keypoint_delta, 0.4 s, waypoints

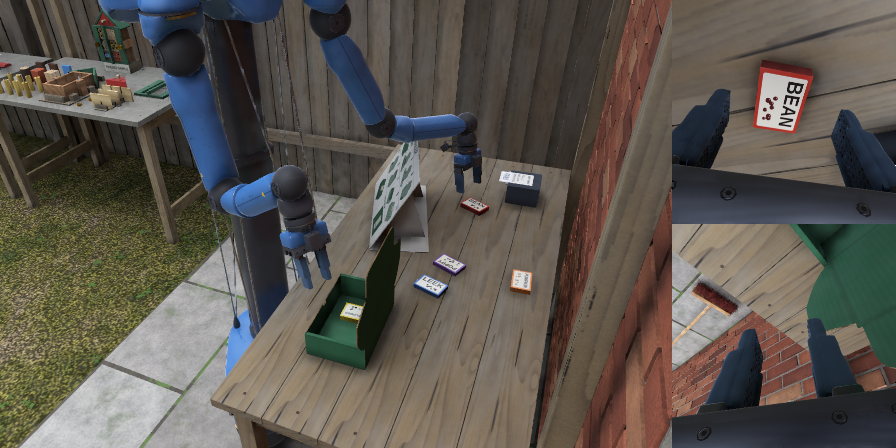R -74 764 895, 20 94 -28, 81 0 59, 39. L 433 971 1621, 12 99 -13, 76 -1 65, 85. Base. Camera 1057, -2 57 82, 100 4 0

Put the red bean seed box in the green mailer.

R500500500 L521544477495501495504500503 B500500500
